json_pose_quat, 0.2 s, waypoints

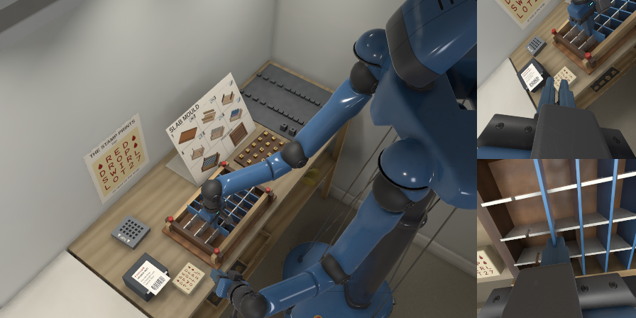R 572 7 74, 1 0 -100, -57 -82 0, 3. L 542 290 251, 49 -66 -57, -82 -14 -55, 10. Base. Camera 484 873 1580, 0 -62 -79, -100 -2 2
{"right": {"position": [0.572, 0.007, 0.074], "rotation": [0.000, -0.954, 0.300, -0.003], "gripper": 0.003}, "left": {"position": [0.542, 0.290, 0.251], "rotation": [0.048, 0.596, -0.654, 0.463], "gripper": 0.010}, "base": [0.000, 0.000, 0.000]}

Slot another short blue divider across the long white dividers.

{"right": {"position": [0.573, 0.007, 0.073], "gripper": 0.000}}
